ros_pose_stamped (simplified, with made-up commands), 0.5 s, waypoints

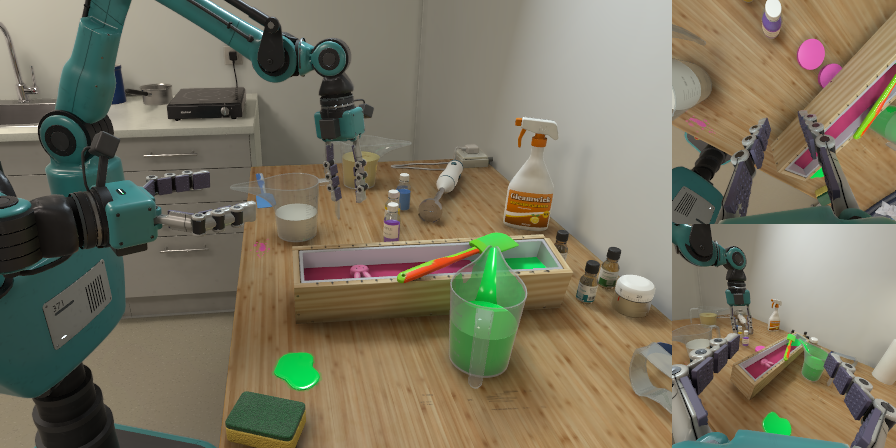R 513 -144 308, 63 77 -7, 77 -64 -3, 116. L 596 216 177, 14 -6 -99, 95 -29 15, 44. Camera 789 -728 562, -20 88 -43, 97 22 0
right_pose: {position: {x: 0.5132, y: -0.1443, z: 0.3077}, orientation: {x: -0.666, y: -0.304, z: -0.612, w: 0.300}}
right_gripper: {position: 0.1160}
left_pose: {position: {x: 0.5963, y: 0.2162, z: 0.1771}, orientation: {x: 0.802, y: 0.592, z: 0.038, w: 0.064}}
left_gripper: {position: 0.0437}

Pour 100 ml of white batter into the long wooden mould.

right_pose: {position: {x: 0.5130, y: -0.1442, z: 0.3078}, orientation: {x: -0.665, y: -0.304, z: -0.612, w: 0.300}}
left_pose: {position: {x: 0.5647, y: 0.3008, z: 0.1863}, orientation: {x: 0.901, y: 0.422, z: 0.105, w: 0.017}}
